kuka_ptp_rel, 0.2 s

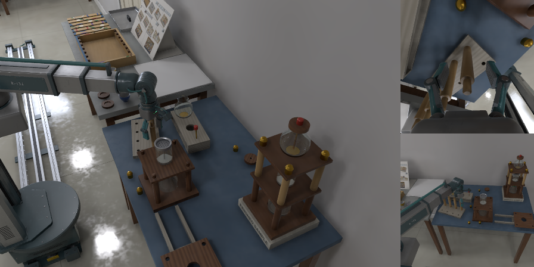R joints 32 89 89 91 0 -88 30, 591 -343 114, 0 0 -100, -89 -46 0, 70. Torso joints 587. Camera 297 -1339 1011, 34 66 -67, 89 -46 -1

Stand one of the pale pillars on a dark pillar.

GRIP(30.0)
